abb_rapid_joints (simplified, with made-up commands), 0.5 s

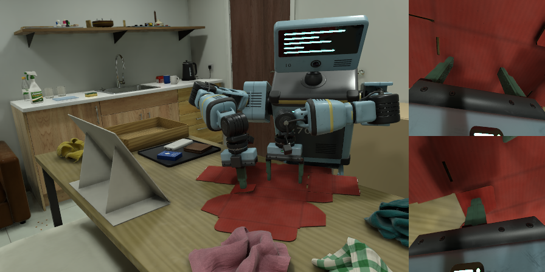R joints -37 146 64 84 -68 73 -135, 595 -195 20, 0 11 -99, 2 99 11, 0. L joints 132 0 -97 80 99 -85 78, 500 -71 15, 1 0 -100, -1 -100 0, 95. Torso joints 289. Base. Camera 1561 56 475, -90 -35 -27, -35 93 -6
T_ROB_R: MoveAbsJ [-36.8,146.5,64.4,84.4,-67.7,72.7,-134.7], v10, fine, tool0;
T_ROB_R: g_MoveTo 0.0;
T_ROB_L: MoveAbsJ [132.5,0.3,-96.9,80.4,98.8,-84.6,78.4], v10, fine, tool0;
T_ROB_L: g_MoveTo 95.1;
Set_torso [288.6];
Set_base [0.0,0.0,0.0];

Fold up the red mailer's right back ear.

T_ROB_R: MoveAbsJ [-32.6,137.5,67.0,83.1,-61.2,77.1,-144.0], v200, fine, tool0;
T_ROB_L: MoveAbsJ [132.0,0.2,-97.2,80.2,98.5,-84.3,77.3], v10, fine, tool0;
T_ROB_L: g_MoveTo 95.0;
